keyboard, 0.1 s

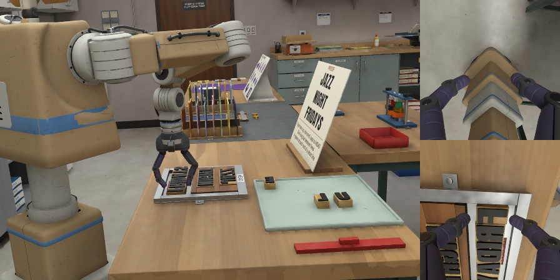R -120 417 1183, 0 100 1, -100 0 0, 53, tips 0 -35 146, 0 34 147. L -495 350 1501, 0 100 1, 99 0 14, 56, tips 0 37 146, 0 -36 147. Base. Camera 467, -1 25 97, 100 6 0

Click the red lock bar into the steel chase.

R> d17 r4 s10
